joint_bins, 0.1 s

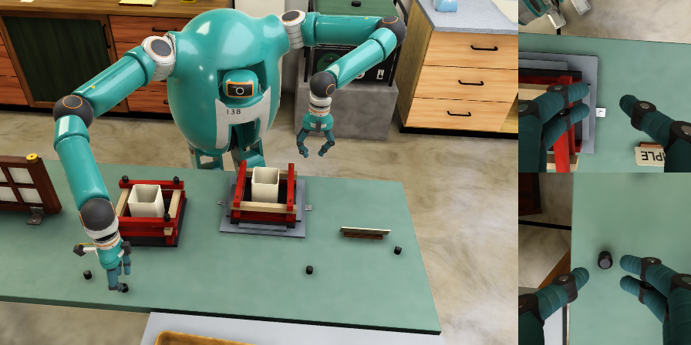R joints 67 75 -74 64 98 -72 -156, 494 -516 52, 0 1 -100, -93 36 0, 30, tips 0 -24 145, 12 23 146, -12 23 147. L joints 97 60 -87 122 -86 75 141, 362 132 148, 0 -1 -100, 51 86 -1, 29, tips 0 24 145, 12 -23 147, -12 -23 147. Torso joints 485. Base. Camera 1203 -495 945, -67 35 -65, 45 89 1

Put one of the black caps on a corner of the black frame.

126 125 128 125 127 131 128 61 128 128 128 128 128 128 128 128 128 128 128 128 128 128 128 128 60 128 128 128 128 128 128 128 128 128 128 128 128 128
